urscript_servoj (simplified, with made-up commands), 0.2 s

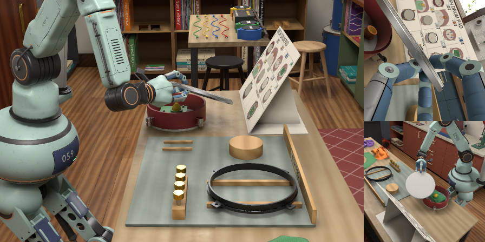R joints 19 26 126 89 84 -101, 427 103 1027, 34 93 -15, 84 -23 50, 0, tips 0 -4 145, 11 9 144, -4 4 145. Torso joints 249. Base. Camera 995 -1306 1538, -35 86 -38, 93 37 -3
servoj([0.3339, 0.4563, 2.1979, 1.5595, 1.4677, -1.7602])
rq_move(255)
set_thumb([0.000, -0.004, 0.145])
set_index([0.011, 0.009, 0.144])
set_middle([-0.004, 0.004, 0.145])
set_torso([0.249])
set_base([0.000, 0.000, 0.0000])

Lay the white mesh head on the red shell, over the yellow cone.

servoj([0.2801, 0.4627, 2.2222, 1.4755, 1.5350, -1.7961])
rq_move(221)
set_thumb([0.000, 0.018, 0.130])
set_index([-0.010, -0.005, 0.128])
set_middle([0.020, -0.011, 0.123])
